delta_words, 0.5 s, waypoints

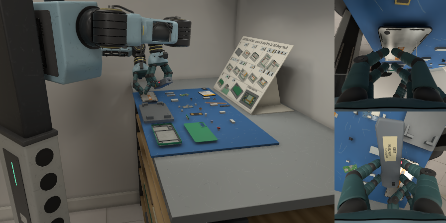R -34 313 1264, 12 97 -23, -87 -1 -50, 32, tips 19 -24 131, 19 24 131, -19 26 131, -19 -25 130. L -115 358 1310, 13 77 -63, 98 -1 20, 3, tips 18 10 131, 19 -9 130, -19 -10 131, -19 10 131. Base. Camera 401, 0 33 94, 100 1 0

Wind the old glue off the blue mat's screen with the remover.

R left 12 down 4 away 5 tipaway 1 close 15t500518495i500467484m500470489r500532485 L down 5 tipaway 0 open 3t501500500i500498501m500500500r500500500 B500500500
